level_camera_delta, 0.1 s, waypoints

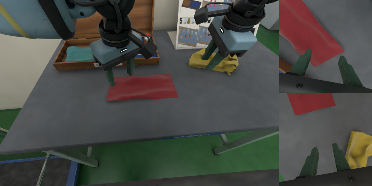R 220 239 306, -1 99 16, -7 -16 98, 31. L -56 257 256, -5 100 4, -76 -1 -65, 58. Base. Head -4 53. Camera 354, 0 80 60, 100 0 0

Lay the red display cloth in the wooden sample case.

R510500510506500501500 L509504505499510499500 B500500500
